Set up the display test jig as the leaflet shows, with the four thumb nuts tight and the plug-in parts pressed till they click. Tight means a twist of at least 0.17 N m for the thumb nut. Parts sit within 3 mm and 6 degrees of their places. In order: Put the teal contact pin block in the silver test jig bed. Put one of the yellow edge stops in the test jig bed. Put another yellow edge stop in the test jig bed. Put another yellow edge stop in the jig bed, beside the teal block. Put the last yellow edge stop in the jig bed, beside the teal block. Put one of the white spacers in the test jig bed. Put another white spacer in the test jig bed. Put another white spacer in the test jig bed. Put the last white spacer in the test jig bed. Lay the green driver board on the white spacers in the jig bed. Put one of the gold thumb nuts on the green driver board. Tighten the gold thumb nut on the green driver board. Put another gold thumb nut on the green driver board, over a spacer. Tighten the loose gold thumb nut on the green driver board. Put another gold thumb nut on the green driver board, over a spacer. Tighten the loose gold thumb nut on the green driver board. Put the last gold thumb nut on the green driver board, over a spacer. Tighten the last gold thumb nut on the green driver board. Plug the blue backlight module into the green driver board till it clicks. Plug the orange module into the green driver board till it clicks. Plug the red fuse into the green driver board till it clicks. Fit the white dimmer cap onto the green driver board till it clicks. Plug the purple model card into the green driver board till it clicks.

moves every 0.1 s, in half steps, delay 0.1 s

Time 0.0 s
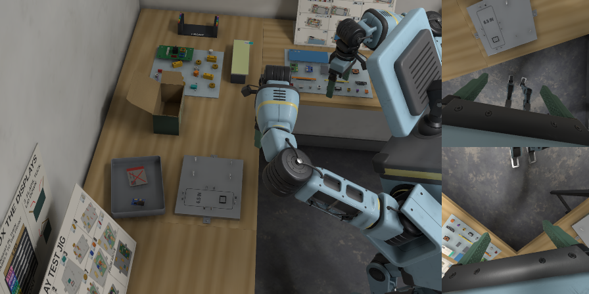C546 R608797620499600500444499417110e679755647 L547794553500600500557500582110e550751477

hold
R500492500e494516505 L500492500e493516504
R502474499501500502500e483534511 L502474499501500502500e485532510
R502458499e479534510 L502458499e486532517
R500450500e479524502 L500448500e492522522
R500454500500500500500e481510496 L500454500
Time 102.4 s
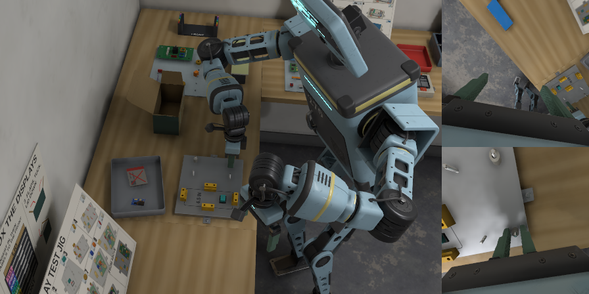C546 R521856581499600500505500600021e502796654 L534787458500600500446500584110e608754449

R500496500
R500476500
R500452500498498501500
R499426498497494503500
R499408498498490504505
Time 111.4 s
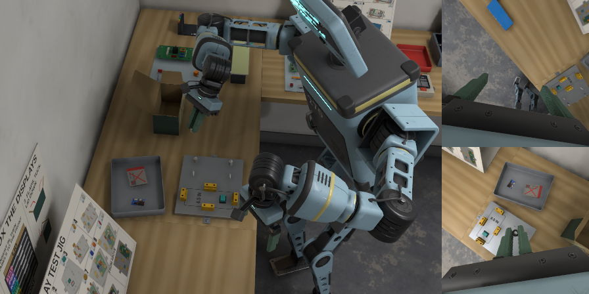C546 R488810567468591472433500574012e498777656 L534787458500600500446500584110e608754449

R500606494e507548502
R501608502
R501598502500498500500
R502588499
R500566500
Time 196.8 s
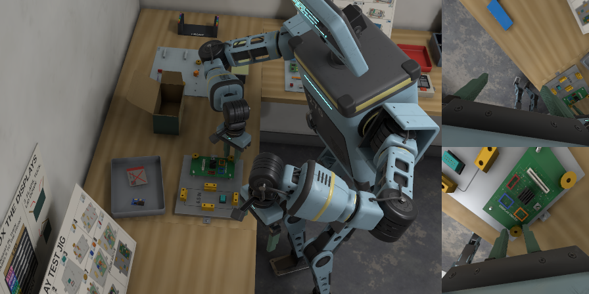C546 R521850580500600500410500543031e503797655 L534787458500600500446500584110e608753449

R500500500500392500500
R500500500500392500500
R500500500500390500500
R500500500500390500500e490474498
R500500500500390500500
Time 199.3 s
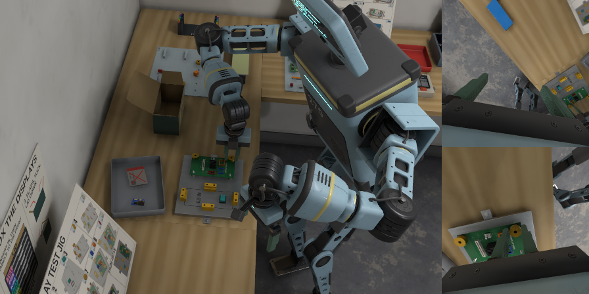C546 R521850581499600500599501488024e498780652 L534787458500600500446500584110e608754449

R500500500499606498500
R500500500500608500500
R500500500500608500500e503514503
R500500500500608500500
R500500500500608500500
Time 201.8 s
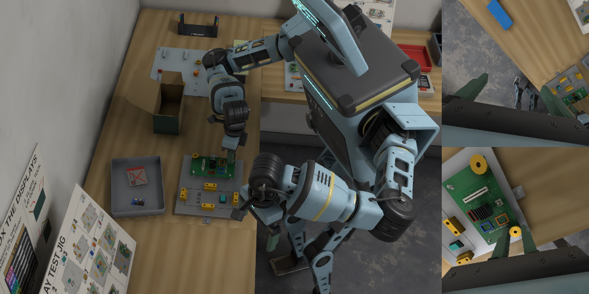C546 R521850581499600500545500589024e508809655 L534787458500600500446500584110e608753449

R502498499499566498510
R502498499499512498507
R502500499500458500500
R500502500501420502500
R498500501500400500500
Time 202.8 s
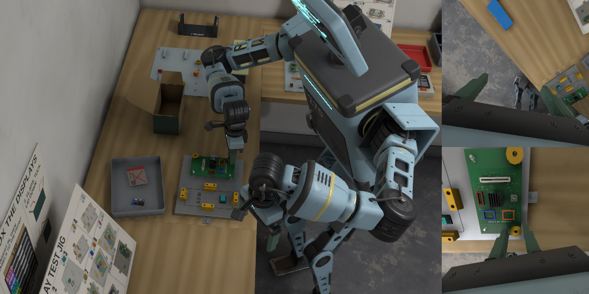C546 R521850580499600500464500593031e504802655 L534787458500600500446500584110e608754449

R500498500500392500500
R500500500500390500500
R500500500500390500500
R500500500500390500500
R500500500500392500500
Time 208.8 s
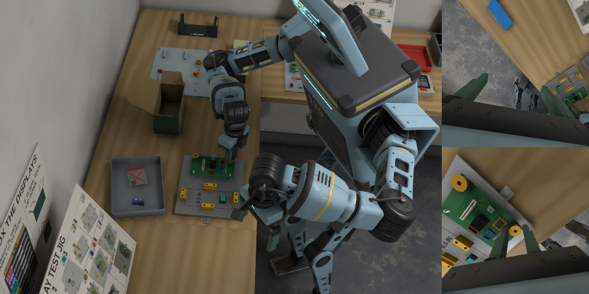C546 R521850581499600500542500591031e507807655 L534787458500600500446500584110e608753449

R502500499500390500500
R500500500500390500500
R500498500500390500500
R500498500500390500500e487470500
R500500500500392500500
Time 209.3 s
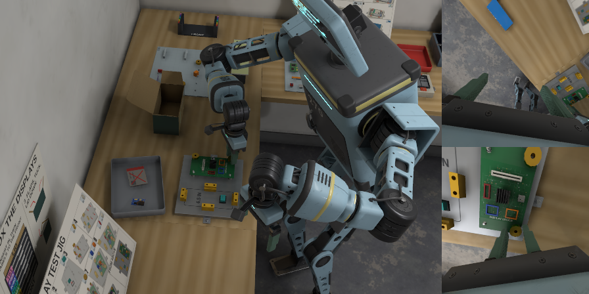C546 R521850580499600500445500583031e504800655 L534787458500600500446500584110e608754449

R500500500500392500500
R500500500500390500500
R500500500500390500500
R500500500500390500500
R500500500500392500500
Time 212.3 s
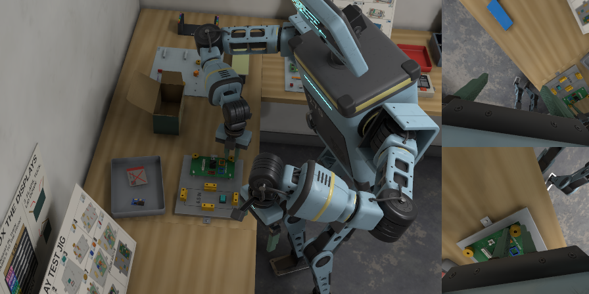C546 R521850580499600500587501451023e498782653 L534787458500600500446500584110e608754449

R500500500499610498500
R500500500499610498500
R500500500499610498500
R502500499499608498500
R502500499498608501500
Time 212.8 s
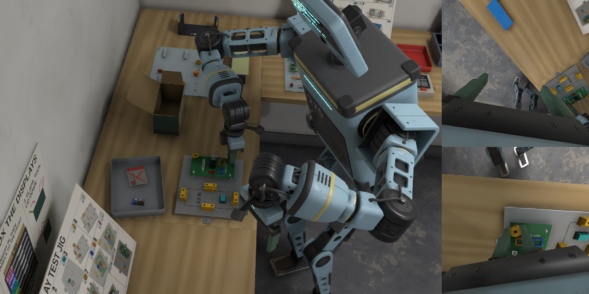C546 R521850581499600500504500400023e499787653 L534787458500600500446500584110e608754449

R502500499498610501500e505514503
R502500499499610498500
R502500499499610498500
R502500499497610500500
R502500499498608501500
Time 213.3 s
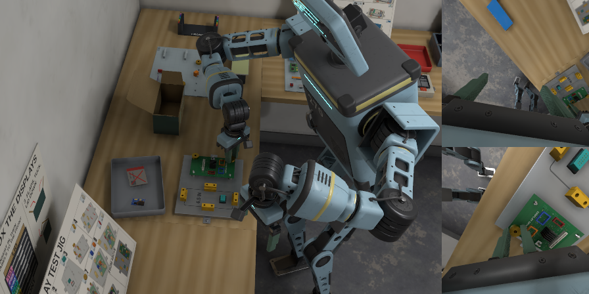C546 R521850581499600500417500444023e501792654 L534787458500600500446500584110e608753449

R502500499500608500500e504516502
R502500499500610500500
R502500499499610498500
R502500499497610500500
R502500499498608501500
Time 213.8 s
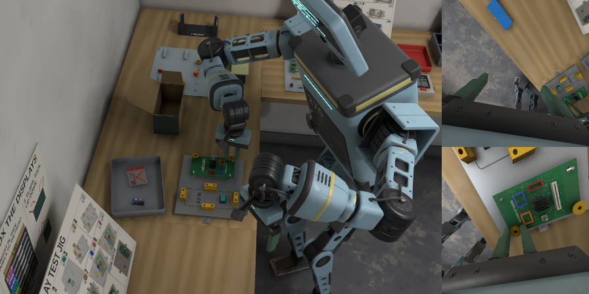C546 R521850581499600500408499540023e503798655 L534787458500600500446500584110e608753449

R502500499500608500500e507518499
R502500499499610498500
R502498499499610498500
R502498499499610498500
R502498499499610498500
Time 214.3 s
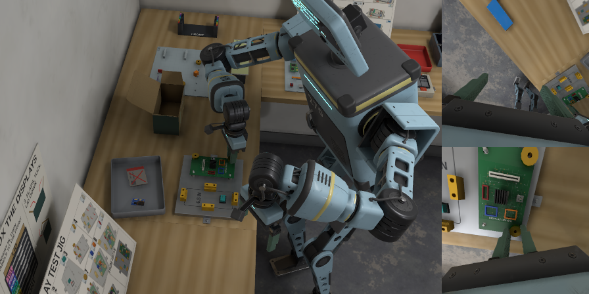C546 R521850581499600500486500599023e506804655 L534787458500600500446500584110e608753449

R502498499499610498500
R500498500499606498500e510522499
R500498500500590500500
R500498500500566500510
R500498500500514500508
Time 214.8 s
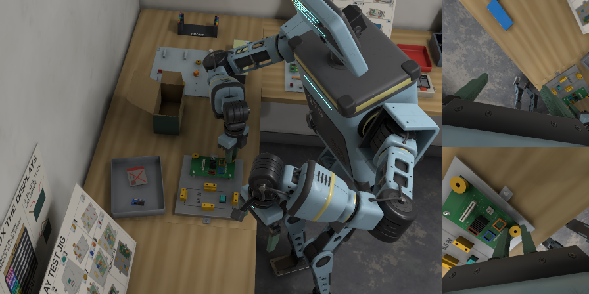C546 R521850581499600500570500572023e508810655 L534787458500600500446500584110e608754449

R502500499500460500500
R500502500500422500500
R500500500500402500500
R500500500500394500500
R500500500500392500500e486468502
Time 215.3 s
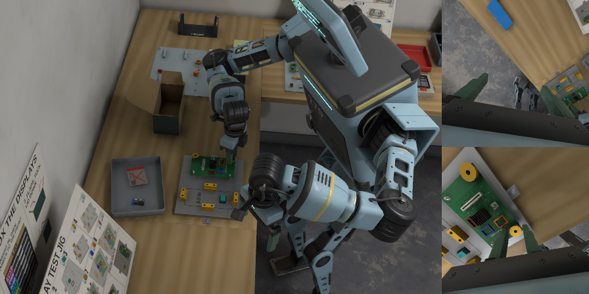C546 R521850580499600500524500597031e506806655 L534787458500600500446500584110e608754449

R498500501500392500500
R498500501500392500500
R501500502500392500500
R500500500498392501500
R500500500500392500500
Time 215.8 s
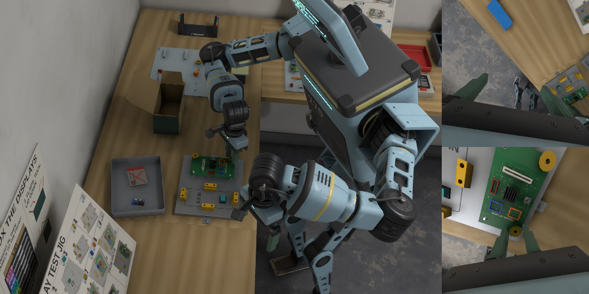C546 R521850581499600500431500572031e503799655 L534787458500600500446500584110e608753449

R500500500501392502500
R500500500500392500500e489472496
R500500500500392500500
R500498500500392500500
R500498500500392500500
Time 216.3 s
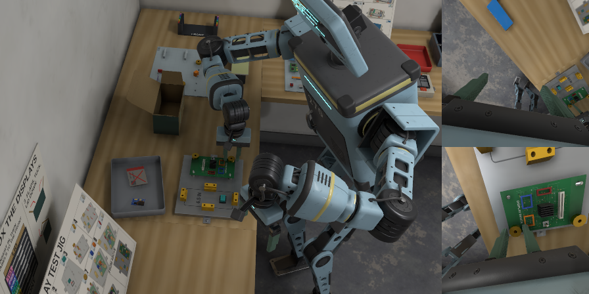C546 R521850581499600500402499481031e501793655 L534787458500600500446500584110e608754449

R500500500500392500500
R500500500500394500500
R500500500500394500500
R500500500501392502500e493476495
R500500500501392502500
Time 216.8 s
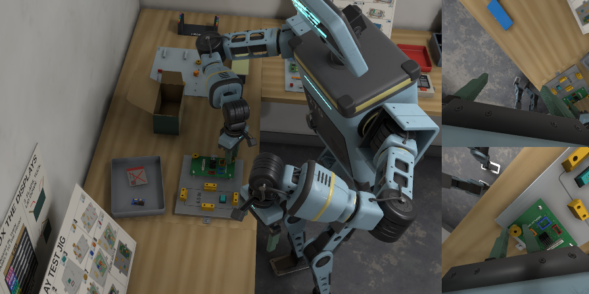C546 R521850581499600500463499407031e499788654 L534787458500600500446500584110e608754449

R500500500500392500500
R500500500502392499500
R500500500500392500500
R500500500500392500500
R500500500501396502500e496478495
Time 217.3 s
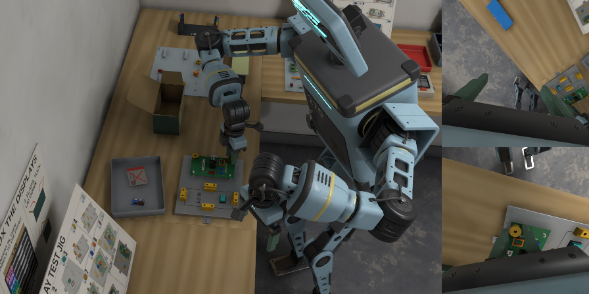C546 R521850580499600499558500419031e499783653 L534787458500600500446500584110e608754449

R500500500501410502500
R500498500500430500500
R500500500502460499500
hold
R500500500
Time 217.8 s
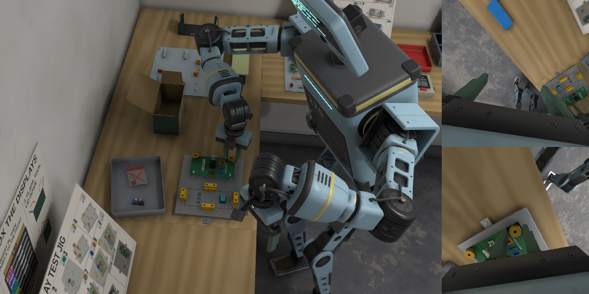C546 R521850580499600500595501468031e498780652 L534787458500600500446500584110e608753449

hold
R500500500500504500470
R500500500500526500500
R500500500500554500500
R500500500500580500500
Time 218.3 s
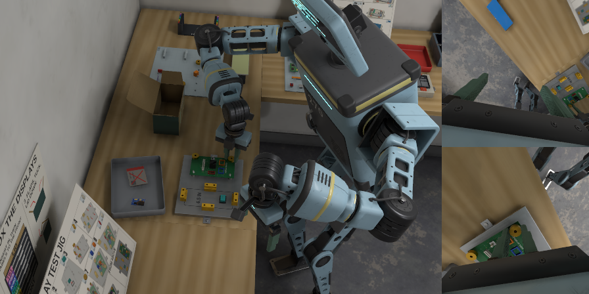C546 R521850581499600500587501450024e498781652 L534787458500600500446500584110e608753449

R500500500497596500500
R500500500497604500500e502514506
R500500500500606500500
R500500500499608498500
R502500499499608498500
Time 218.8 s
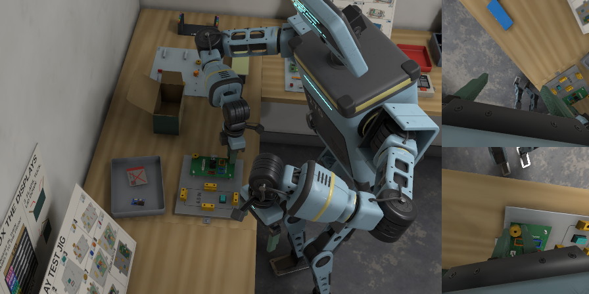C546 R521850581499600500510500401024e499786653 L534787458500600500446500584110e608754449

R500500500500606500500
R500500500500606500500e504514502
R500500500500606500500
R500500500500606500500
R502500499498606501500
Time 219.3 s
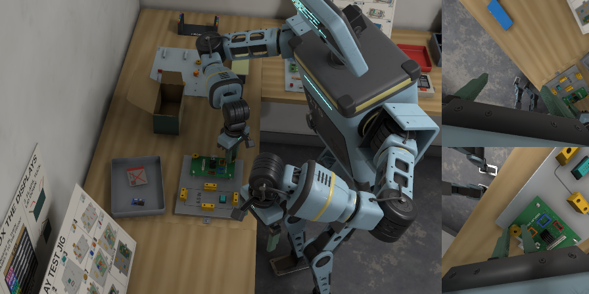C546 R521850581499600500423500436024e500791654 L534787458500600500446500584110e608754449

R502500499497606500500
R502500499497606500500e505516503
R502500499500606500500
R500500500500606500500
R500500500500604500500
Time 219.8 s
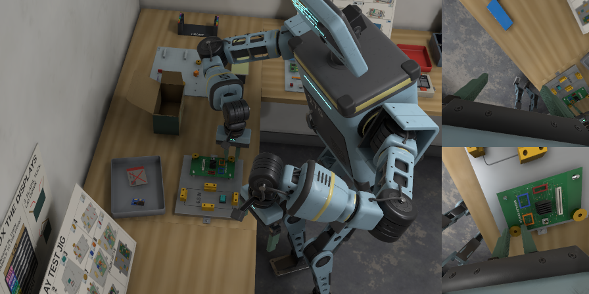C546 R521850581499600500404499529024e502796655 L534787458500600500446500584110e608754449

R502500499500584500500
R502500499500564500500
R502500499499554498500
R502500499499550498500
R500500500500538500500e501502502
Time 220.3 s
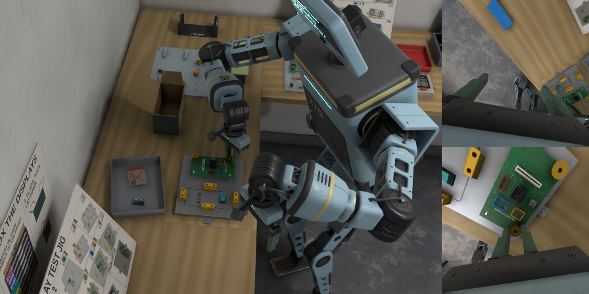C546 R521850581499600500439500579024e504801655 L534787458500600500446500584110e608754449

R500500500500524500500
R502500499500518500500
R502500499500518500500
R502500499500518500500
R502500499500518500500
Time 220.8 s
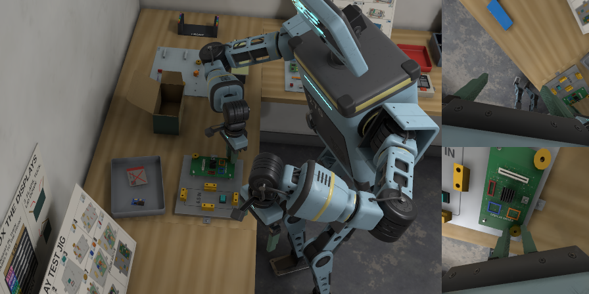C546 R521850581499600500455500589023e504801655 L534787458500600500446500584110e608754449

R502500499500530500500
R502500499500544500500
R502500499500550500500
R500500500498548501500
R500500500500498500500
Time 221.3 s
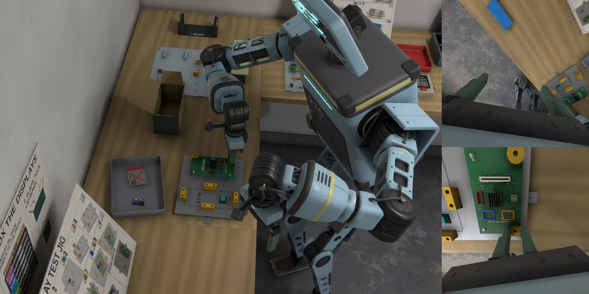C546 R521850581499600500490500599023e505804655 L534787458500600500446500584110e608754449

hold
hold
hold
hold
R500500500500498500510
R500500500500498500509
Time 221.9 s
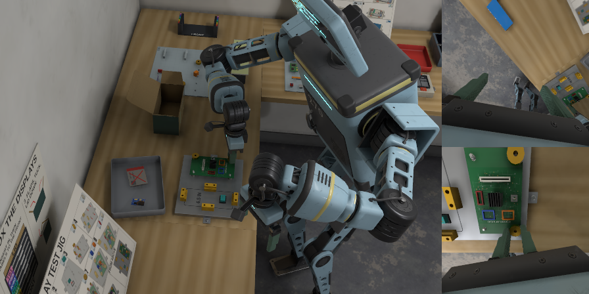C546 R521850581499600500481500598025e505803655 L534787458500600500446500584110e608754449

hold
hold
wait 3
R500484500
R500460500500504500500
R500434500500512500500e481452493
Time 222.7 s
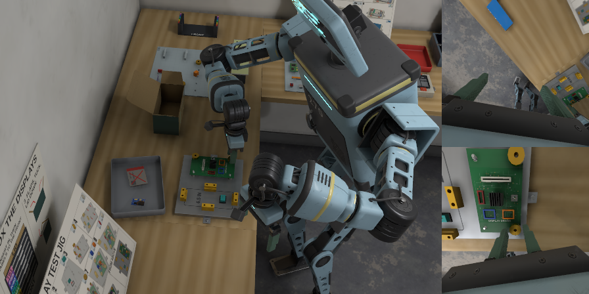C546 R521846581499600500482500598031e504802654 L534787458500600500446500584110e608754449

R500414500500520500505e471426490
R497400500500526500500e471404490
R498396501502530499500e477402491
R492394509500532500500e486400502
R487400522500530500500e494410521
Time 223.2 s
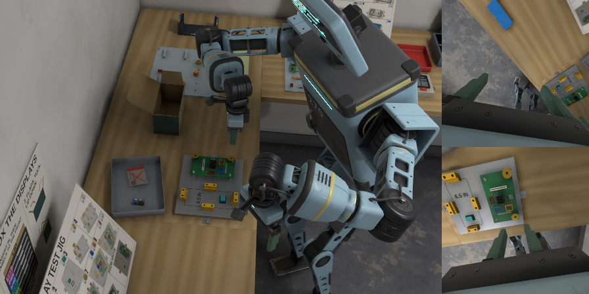C546 R520820581499600500506500600036e498778653 L534787458500600500446500584110e608754449

R472420544500530500500e504422551
R456448569502530499500e515452579
R446476585502530499500e524482597
R443490590500530500500e534496602
R445498593500530500500e541502599
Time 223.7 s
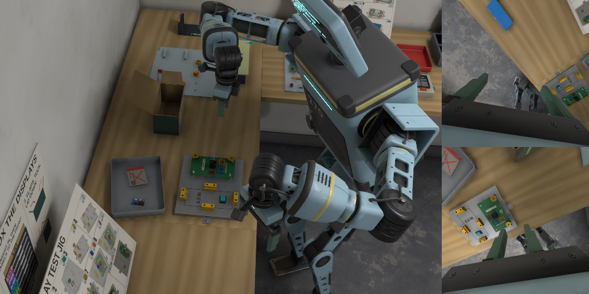C546 R509808599499600500534500594036e503767674 L534786458500600500446500584110e608754449

R448500594500530500500e546504592
R451502597501530502500e551504588
R455502598501530502500e555502584
R458500599500530500500
R459500600502530499500
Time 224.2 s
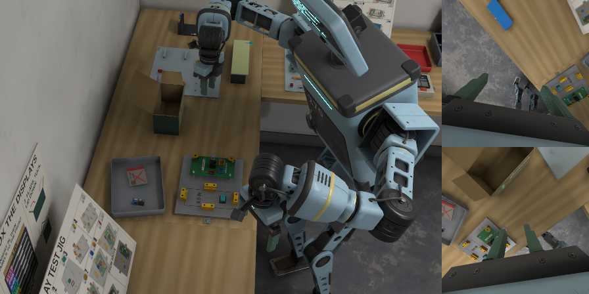C546 R496808625499600500558501581036e517768698 L534787458500600500446500584110e608754449

R459500600503530500500
R459500600501530502500
R462500600500530500500
R462500600500532500500
R459500600501532502500
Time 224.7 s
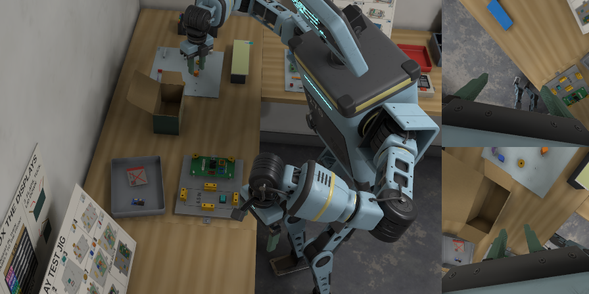C546 R485808652500600500579500561036e531768712 L534786458500600500446500584110e608754449

R459500600501530502500
R460502599500530500500
R460504599500530500500
R464522593501530502500
R467546582501530502500
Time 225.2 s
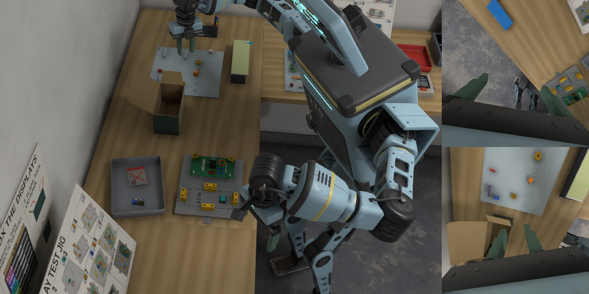C546 R475810679500600500593501537036e540768717 L534786458500600500446500584110e608754449

R478572558500530500500
R487592532500530500500
R496604511501530502500
R498608501501530502500
R502600499500528500500
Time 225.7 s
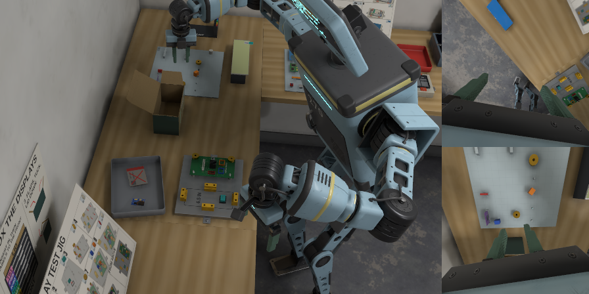C546 R471831687500600500599500512036e541769718 L534787458500600500446500584110e608754449

R502588499500524500500
R502570499501516502500
R502552499500508503500
R500530500498504501500
R500512500
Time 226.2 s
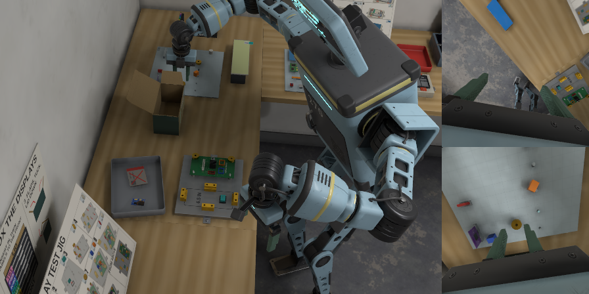C546 R471851687499600500600501495036e539773716 L534787458500600500446500584110e608754449

hold
hold
R503510503
R505522503
R505524503
R501520502
